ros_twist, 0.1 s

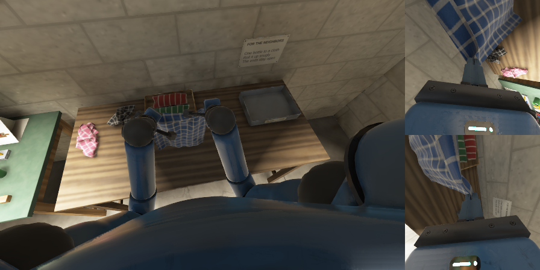R 482 -111 416, 73 -1 -69, 69 -1 73, 3. L 485 109 415, 72 0 -70, -49 71 -50, 2. Base. Camera 94 -12 928, 47 -9 -88, -19 -98 0

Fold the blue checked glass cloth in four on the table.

right_twist: {linear: {x: 0.000, y: 0.000, z: 0.000}, angular: {x: 0.00, y: 0.00, z: 0.00}}
right_gripper: {position: 0.004}
left_twist: {linear: {x: 0.000, y: 0.000, z: 0.000}, angular: {x: 0.00, y: 0.00, z: 0.00}}
left_gripper: {position: 0.004}
cmd_vel: {linear: {x: -0.004, y: -0.262}, angular: {z: 0.00}}
